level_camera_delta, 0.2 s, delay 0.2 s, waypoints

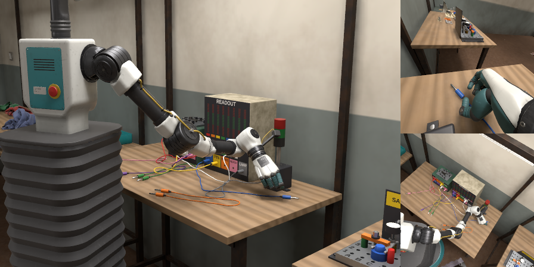R 297 547 1592, 45 89 5, 11 0 -99, 12, tips 17 28 106, 17 66 108, 6 44 74, -10 40 66, -22 39 59. Base. Camera 1435, 0 21 98, 100 0 0

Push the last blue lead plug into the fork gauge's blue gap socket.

R500500501500500500500t500500500i500501500m500500500r500500500l501500499 B500500500
